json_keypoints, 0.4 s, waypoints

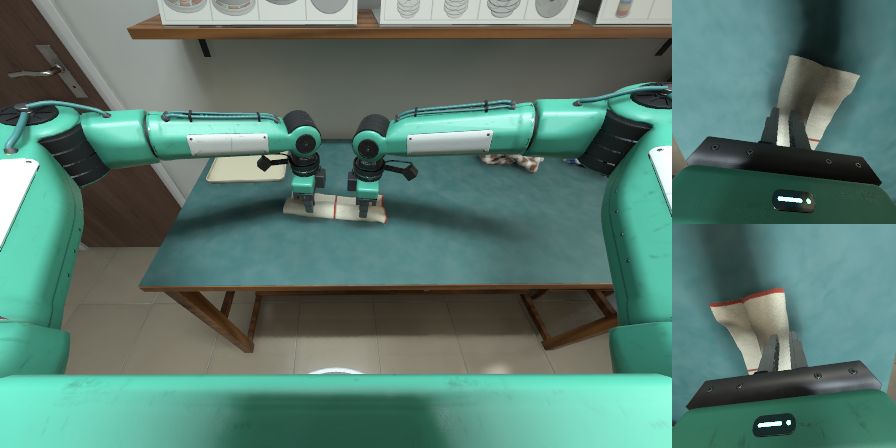R 565 -73 823, 0 0 -100, -100 9 0, 15. L 584 69 822, 1 -1 -100, 100 -9 1, 15. Base. Head 0 50. Camera 133 0 1286, 64 0 -77, 0 -100 0
{"right": {"points": [564.7, -73.3, 943.1, 582.6, -74.9, 823.2, 547.3, -71.7, 823.1]}, "left": {"points": [583.2, 70.1, 942.4, 601.7, 67.5, 822.5, 566.3, 70.6, 822.2]}, "base": [0.0, 0.0, 0.000], "head": [-0.002, 0.874]}

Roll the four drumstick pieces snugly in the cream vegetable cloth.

{"right": {"points": [564.4, -73.3, 942.2, 582.4, -74.9, 822.3, 547.0, -71.7, 822.2]}, "left": {"points": [583.2, 70.1, 942.2, 601.7, 67.5, 822.4, 566.3, 70.6, 822.1]}, "base": [-0.1, 0.0, 0.000], "head": [-0.002, 0.871]}
